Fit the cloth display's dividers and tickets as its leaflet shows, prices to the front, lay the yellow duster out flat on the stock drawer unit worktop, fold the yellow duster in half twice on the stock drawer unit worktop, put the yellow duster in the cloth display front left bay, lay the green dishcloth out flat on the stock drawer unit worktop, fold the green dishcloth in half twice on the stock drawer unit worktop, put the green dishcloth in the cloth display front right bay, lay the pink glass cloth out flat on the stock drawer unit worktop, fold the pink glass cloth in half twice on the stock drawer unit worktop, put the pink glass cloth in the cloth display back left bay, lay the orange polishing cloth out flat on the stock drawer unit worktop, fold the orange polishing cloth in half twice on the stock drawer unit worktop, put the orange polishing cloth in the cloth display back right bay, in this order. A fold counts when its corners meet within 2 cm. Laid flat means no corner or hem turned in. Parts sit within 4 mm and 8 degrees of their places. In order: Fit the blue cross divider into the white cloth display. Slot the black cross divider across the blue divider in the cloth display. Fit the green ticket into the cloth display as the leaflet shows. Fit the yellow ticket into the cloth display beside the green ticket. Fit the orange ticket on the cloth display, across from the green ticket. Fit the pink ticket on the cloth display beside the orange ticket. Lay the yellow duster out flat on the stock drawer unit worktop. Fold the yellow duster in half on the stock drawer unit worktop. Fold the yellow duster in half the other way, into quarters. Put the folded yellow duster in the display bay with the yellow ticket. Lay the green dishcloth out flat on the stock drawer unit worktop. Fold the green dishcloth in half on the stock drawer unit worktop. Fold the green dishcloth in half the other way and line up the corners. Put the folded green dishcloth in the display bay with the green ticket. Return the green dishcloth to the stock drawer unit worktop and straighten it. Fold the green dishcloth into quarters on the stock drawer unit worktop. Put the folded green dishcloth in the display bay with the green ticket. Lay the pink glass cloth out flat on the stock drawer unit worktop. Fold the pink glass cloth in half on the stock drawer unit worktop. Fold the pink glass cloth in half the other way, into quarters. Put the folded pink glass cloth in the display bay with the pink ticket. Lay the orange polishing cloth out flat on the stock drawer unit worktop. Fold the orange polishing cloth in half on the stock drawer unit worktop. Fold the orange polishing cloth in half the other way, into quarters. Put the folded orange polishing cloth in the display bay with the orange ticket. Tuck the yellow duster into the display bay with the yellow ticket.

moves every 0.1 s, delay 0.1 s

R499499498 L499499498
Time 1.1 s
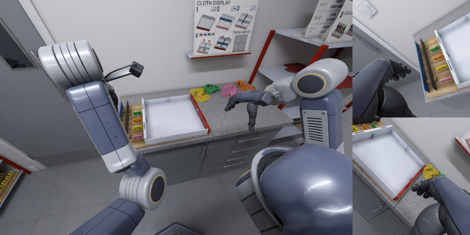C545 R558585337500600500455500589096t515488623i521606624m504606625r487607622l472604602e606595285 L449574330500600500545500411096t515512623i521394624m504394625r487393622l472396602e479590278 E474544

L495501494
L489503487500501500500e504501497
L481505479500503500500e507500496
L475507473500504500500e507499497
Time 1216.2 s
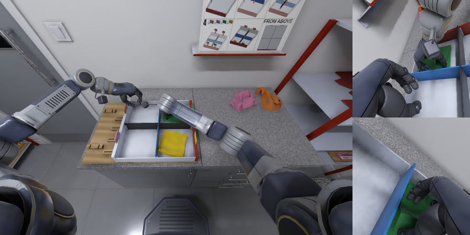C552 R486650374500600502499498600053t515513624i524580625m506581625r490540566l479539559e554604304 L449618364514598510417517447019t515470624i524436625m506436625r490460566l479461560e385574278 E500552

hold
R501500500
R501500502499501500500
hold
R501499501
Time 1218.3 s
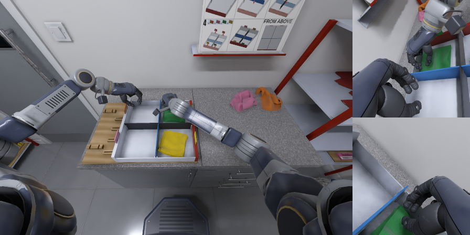C552 R486642382486593533464464586008t516537623i523560624m506561624r490540565l479539559e568608298 L448618364514598510417517447019t515470624i524436625m506436625r490460566l479461560e384574278 E500552

Rt499498502i500498501m500498501r500500501l500500501
Rt499495503i500499502m500499502
Rt501510497i499495498m500495498r500500499l500500499
Rt500501500i500499500m500499500r500500501l501500500
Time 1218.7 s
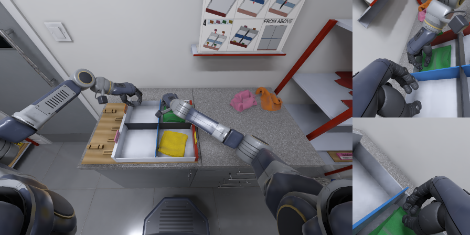C552 R485643382485593534462463585002t515539624i523555625m506556625r490540566l479539559e569609298 L449618364514598510417517447019t515470624i524436625m506436625r490460566l479461560e385574278 E500552

Rr500500501
R502495497498501500500r500500501l500500501
R503490495495502501500
R504485492492503501500
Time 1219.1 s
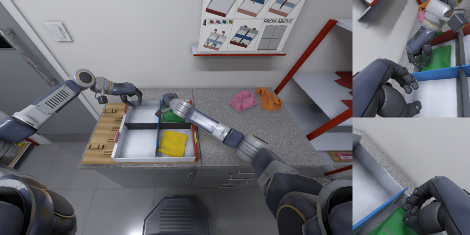C552 R486641381485594531464465586004t515538624i524556626m506556625r490540566l479539560e569608298 L449618364514598510417517447019t515470624i524436625m506436625r490460566l479461560e384574278 E500552

R504484488491504501500
R504485484491504500500
R504489481492503500500
R505490480492503500500
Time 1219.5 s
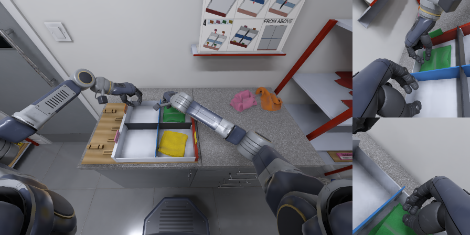C552 R487635375485597519469477592004t515538624i524556626m506556625r490540566l479539560e570606300 L449618364514598510417517447019t515470624i524436625m506436625r490460566l479461560e385574278 E500552

R505491481492503500500e503496502
R504492485494502500500e503495503
R502495489496501500500
R501497494498501500500
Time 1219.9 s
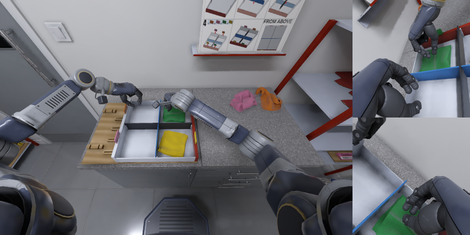C552 R489632369486598512472485595004t515538624i524556626m506556625r490540566l479539560e571605300 L448618364514598510417517447019t515470624i524436625m506436625r490460566l479461560e384574278 E500552

hold
hold
hold
Rt504501500i501505501m500501501
Rt526511497i504528502m501515505r500499505l500500501
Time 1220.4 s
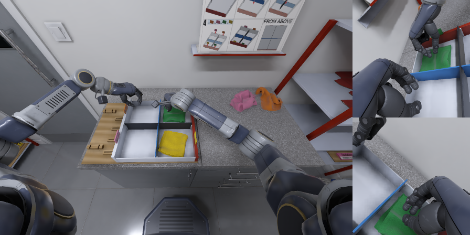C552 R489632368486598510472486595004t516538624i524557626m506557625r490540566l479539560e571605300 L448618364514598510417517447019t515470624i524436625m506436625r490460566l479461560e384574278 E500552

Rt544528484i504559493m501546505r498507532l500500514
Rt544543469i502569479m499577490r494547553l493522540
Rt521550458i500554474m498573477r490592533l481565536
Rt496541464i499528480m497545477r490593498l479576512
